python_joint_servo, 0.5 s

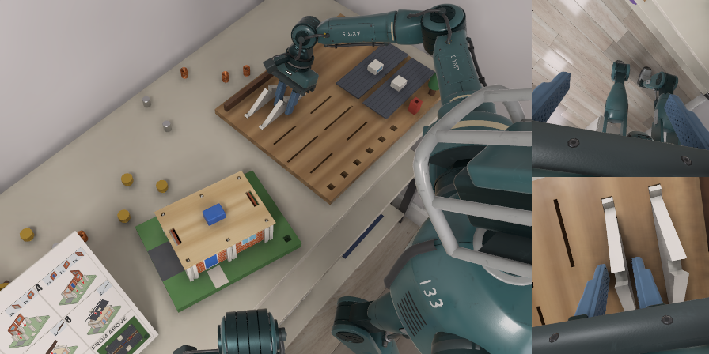R joints 70 85 -89 80 -69 63 -70, 414 -525 36, 19 28 -94, 83 -55 0, 28. L joints 102 52 -78 123 -72 104 -106, 349 187 261, 0 0 -100, 0 -100 0, 110. Torso joints 370. Base. Camera 295 368 1114, 10 -53 -84, -98 -18 0
right.servo_j([1.222, 1.482, -1.554, 1.390, -1.199, 1.099, -1.218])
right.gripper.move(0.028)
left.servo_j([1.786, 0.907, -1.365, 2.146, -1.248, 1.807, -1.850])
left.gripper.move(0.110)
torso.move(0.370)
base.move(0.000, 0.000, 0.000)

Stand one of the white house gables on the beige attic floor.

right.servo_j([1.222, 1.482, -1.553, 1.391, -1.200, 1.099, -1.217])
right.gripper.move(0.000)
